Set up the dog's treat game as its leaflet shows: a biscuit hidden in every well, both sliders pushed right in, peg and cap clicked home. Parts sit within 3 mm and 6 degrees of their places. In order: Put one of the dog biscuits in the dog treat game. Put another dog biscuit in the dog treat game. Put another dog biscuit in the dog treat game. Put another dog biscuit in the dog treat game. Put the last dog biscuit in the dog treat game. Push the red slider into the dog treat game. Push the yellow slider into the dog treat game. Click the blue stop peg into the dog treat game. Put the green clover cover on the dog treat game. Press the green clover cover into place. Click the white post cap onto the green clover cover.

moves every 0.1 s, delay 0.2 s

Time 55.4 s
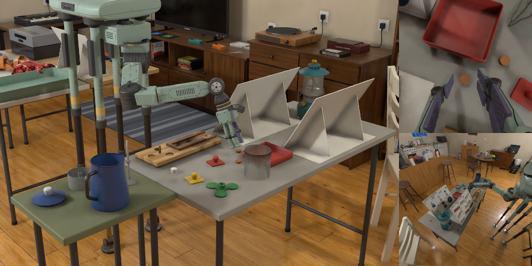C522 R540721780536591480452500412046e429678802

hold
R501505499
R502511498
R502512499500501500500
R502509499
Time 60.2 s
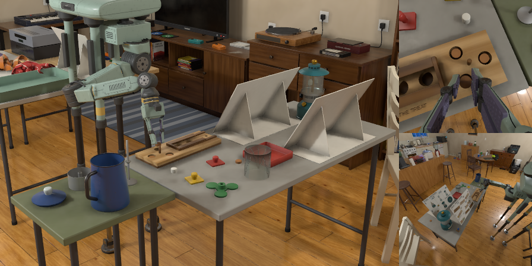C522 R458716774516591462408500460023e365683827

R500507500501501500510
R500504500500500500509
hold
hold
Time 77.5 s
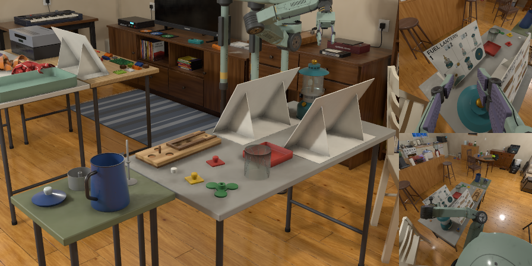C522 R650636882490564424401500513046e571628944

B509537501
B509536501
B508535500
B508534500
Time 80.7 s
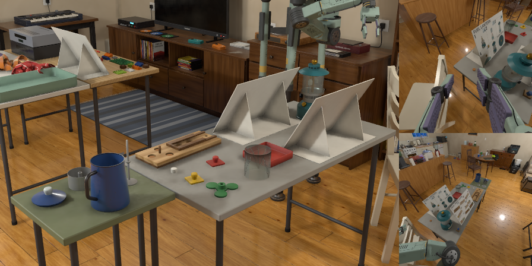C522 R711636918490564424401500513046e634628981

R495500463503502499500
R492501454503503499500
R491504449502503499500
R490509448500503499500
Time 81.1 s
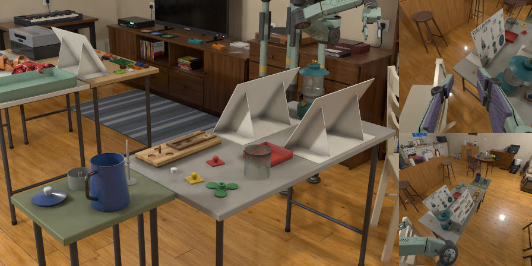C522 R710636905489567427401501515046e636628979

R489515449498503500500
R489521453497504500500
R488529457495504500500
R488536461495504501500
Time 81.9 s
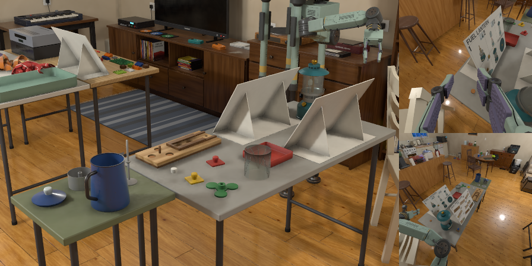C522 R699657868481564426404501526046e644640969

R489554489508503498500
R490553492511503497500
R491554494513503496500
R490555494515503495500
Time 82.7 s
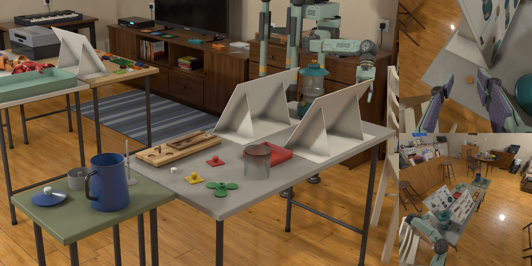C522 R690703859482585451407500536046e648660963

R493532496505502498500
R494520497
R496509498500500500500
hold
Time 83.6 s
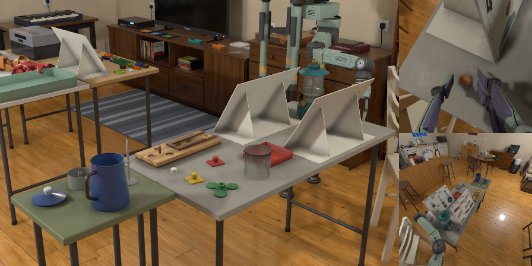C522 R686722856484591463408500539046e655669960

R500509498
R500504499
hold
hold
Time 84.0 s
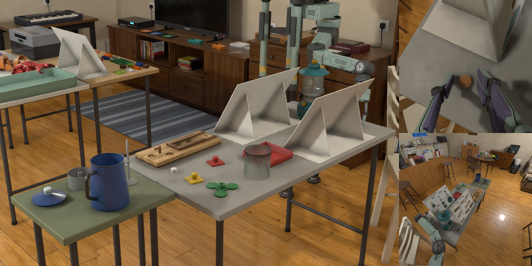C522 R686726856484591463408500539046e655671960

R500500500500500500472
hold
hold
hold
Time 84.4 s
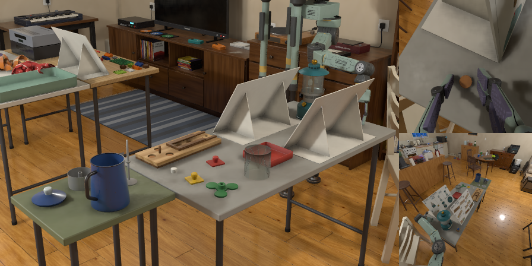C522 R686727856484591463408500539045e655671960

hold
hold
hold
R500500500500500500494
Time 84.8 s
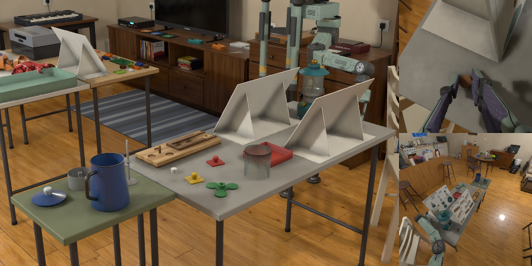C522 R686727856484591463408500539023e655671960

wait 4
R501489500
R503477502499499501500
R506464504497497501500
R508456505496496500500
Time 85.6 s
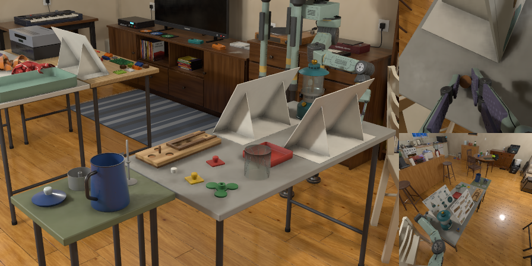C522 R686725856484591463408500539023e655670960

R509449506496495500500
R510448507496495501500
R510448507496495501500
R511448506496495501500
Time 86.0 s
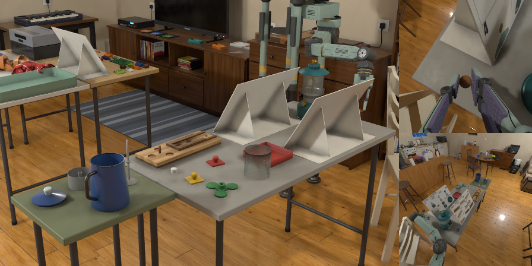C522 R689707858486589457406501534023e651662961

R510449506496496501500
R510449507496496501500
R511449509495495501500e498480505
R512449512495494501500
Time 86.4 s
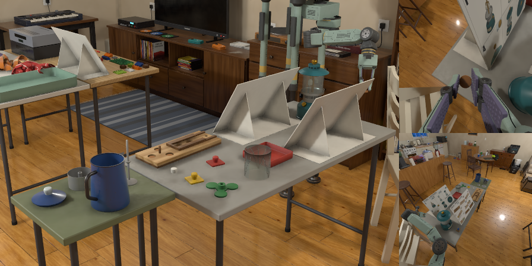C522 R694684861487586450404502527023e650651963

R512452516495494501500
R513454520494494501500
R514457525494494501500
R515460531495494501500
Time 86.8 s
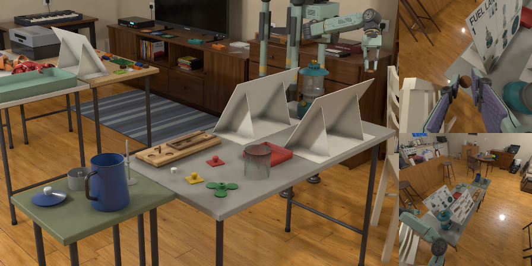C522 R699662866491581442402502519023e648642965

R515466536495494501500
R516471540495494500500
R516478544495494501500
R515484547495494501500
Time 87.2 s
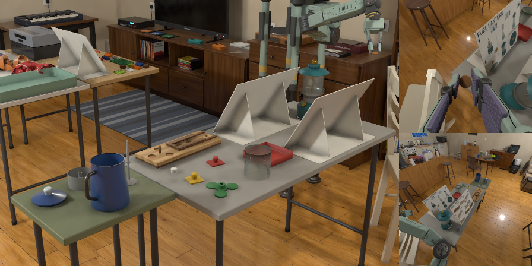C522 R706644879495575435400502509023e644634971

R515490548496495501500
R513494545497496500500
R511498537497496500500e491501507
R507500528498497500500e494502504
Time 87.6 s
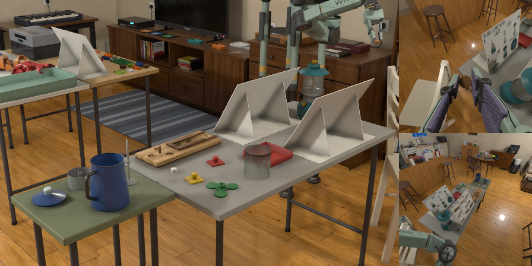C522 R712637899500569428400500501023e637630977

R504501514
R501501504
hold
hold
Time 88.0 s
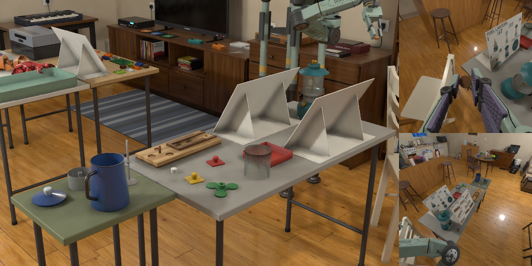C522 R716636912503567426400500497023e634630980

hold
B500499500
B499498500
B499496500
R500500500 B499494500
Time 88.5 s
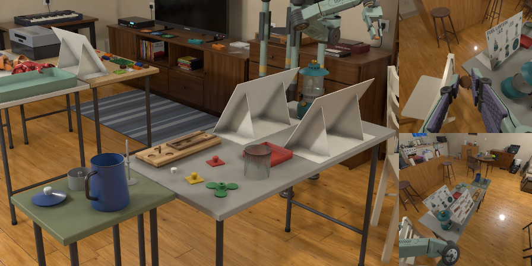C522 R716636912503567426400500497023e634630980

B499493500
B498492500
B497490500
B497488500
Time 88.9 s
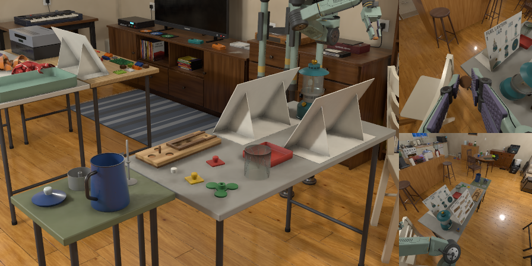C522 R714636910503567426400500497023e632630978

B497486500
B497485500
B496484500
B496483500
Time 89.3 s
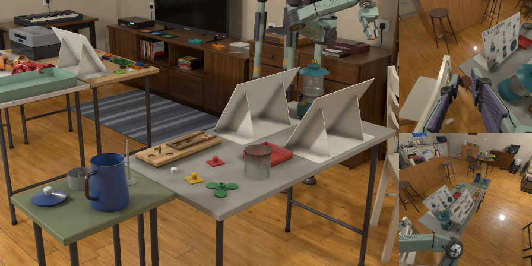C522 R709636908503567426400500497023e627630976

B495481500
B495479499
B495477499
B495477500
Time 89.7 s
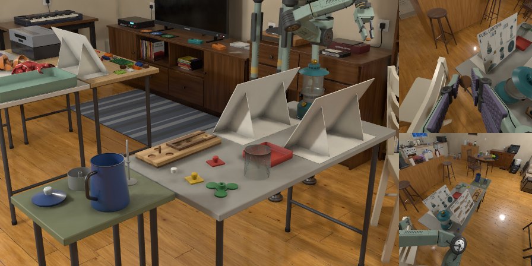C522 R703636904503567426400500497023e621630972

B494475500
B494474500
B494472500
B493471500
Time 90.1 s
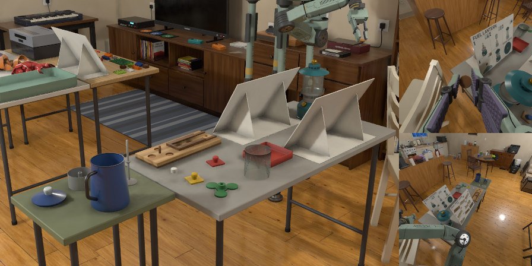C522 R693636898503567426400500497023e612630966

B493470500
B493469500
B493468500
B492466500
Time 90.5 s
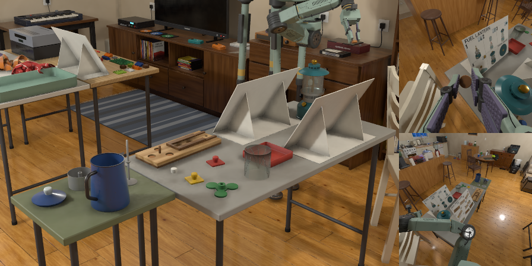C522 R682636892503567426400500497023e600630960

B491465499
B491465499
B492463500
B492463500
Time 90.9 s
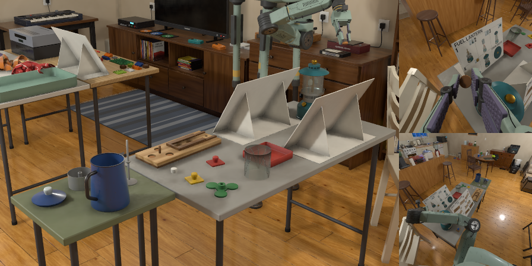C522 R669636884502567426400500497023e587630952

B491461500
B490460500
B490459500
B491459499
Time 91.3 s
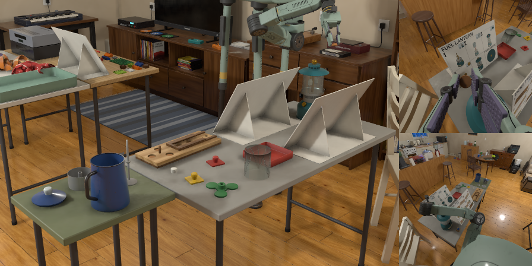C522 R655636875502567426400500497023e573630944

B491458499
B490458500
B489457500
B489455500
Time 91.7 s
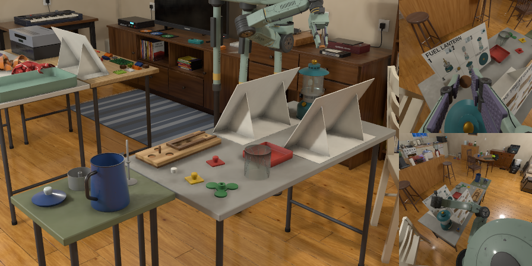C522 R638636866502567426400500497023e557630934

B490454500
B490455500
B489454499
B489455499
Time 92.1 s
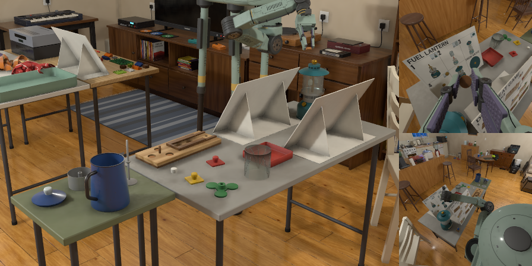C522 R621636856502567426400500497023e540630924

B489454500
B490454500
B490454500
B489454500
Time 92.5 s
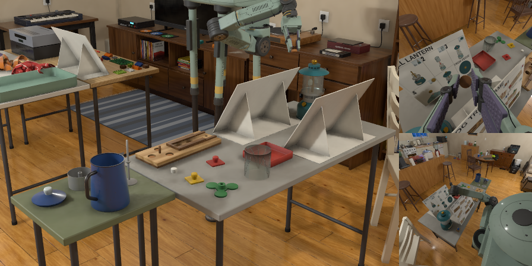C522 R603636846502567426400500497023e522630914

B489453500
B489452499
B489453499
B489454500
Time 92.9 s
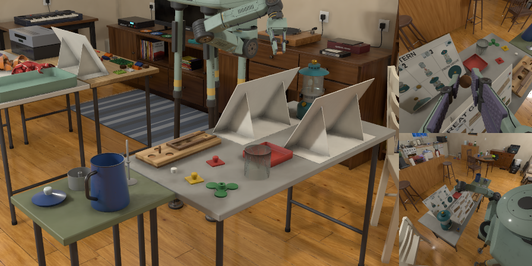C522 R585636835502567426400500497023e504630903

B489453500
B489453500
B489453499
B489454499
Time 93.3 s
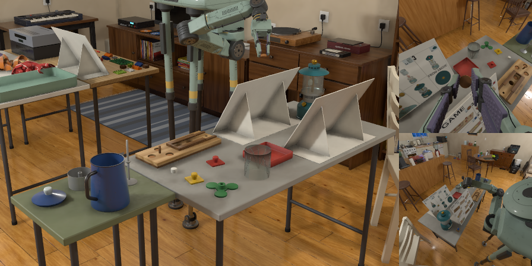C522 R567636824502567426400500497023e485630893

B489455500
B490455500
B490455500
B490455500
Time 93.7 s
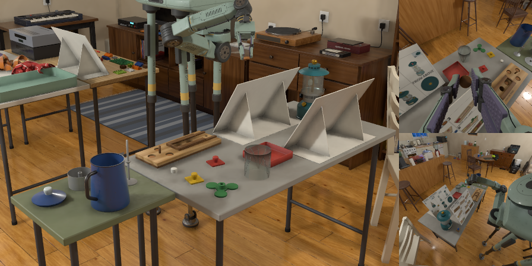C522 R548636814502567426400500497023e467630883

B489455500
B490456499
B490457499
B490458500
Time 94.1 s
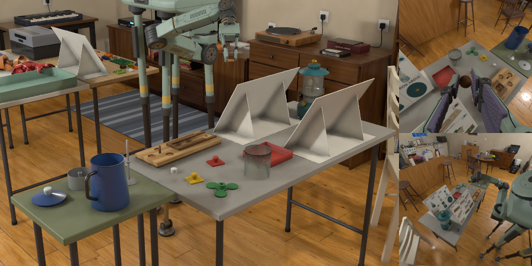C522 R531636804502567426400500498023e450630872

B490459500
B491459500
B491460500
B491461500
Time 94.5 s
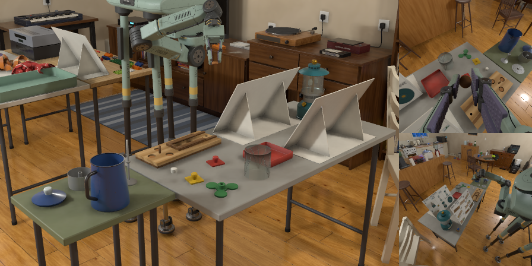C522 R515636794502567426400500498023e433630863

B491462499
B491464499
B492464500
B492465500
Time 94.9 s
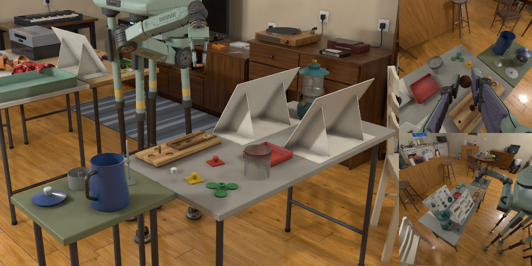C522 R499636785502567426400500498023e418630854

B492466500
B492468500
B493469500
B493470500
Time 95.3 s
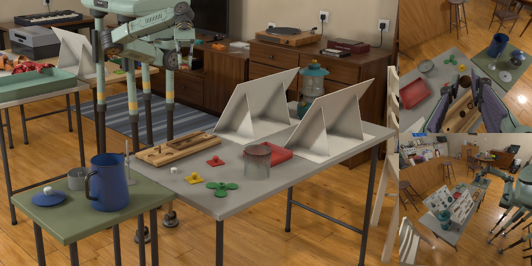C522 R485636777502567426400500498023e404630846

B493471500
B494472499
B494474499
B494475500
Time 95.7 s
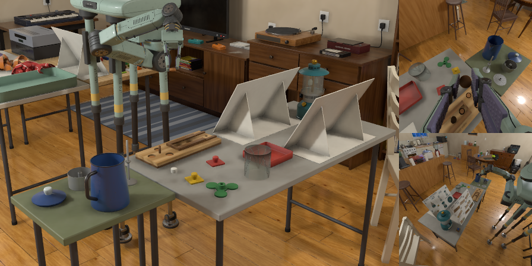C522 R473636771502567426400500498023e392630840

B494477500
B495477500
B495478500
B496480500
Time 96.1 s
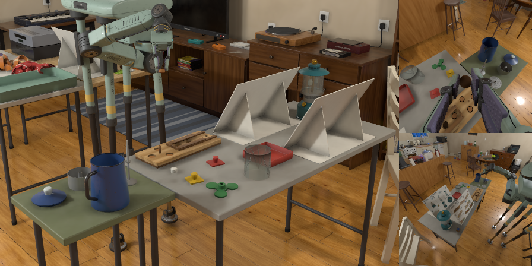C522 R463636765502567426400500498023e382630834

B496482500
B496484500
B496486500
B497487500
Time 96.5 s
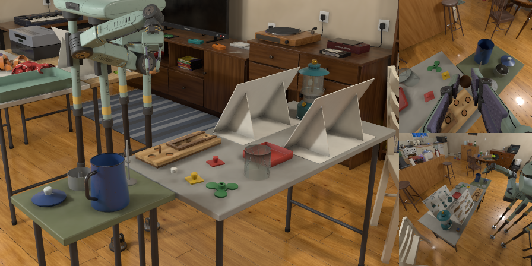C522 R455636760502567426400500498023e375630829

B497488500
B498489500
B498491500
B498493500
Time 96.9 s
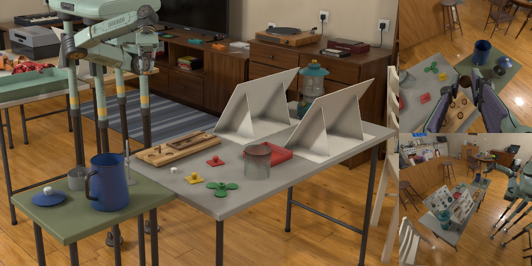C522 R450636757502567426400500498023e369630826

B499495500
B499496500
hold
hold
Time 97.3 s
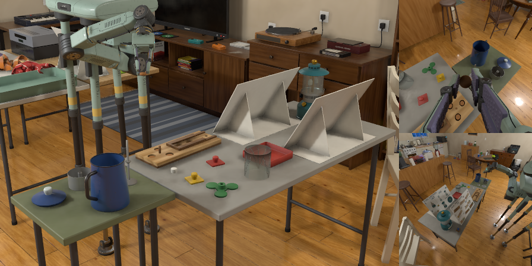C522 R447636756502567426400500498023e366630825

hold
hold
hold
R501500501
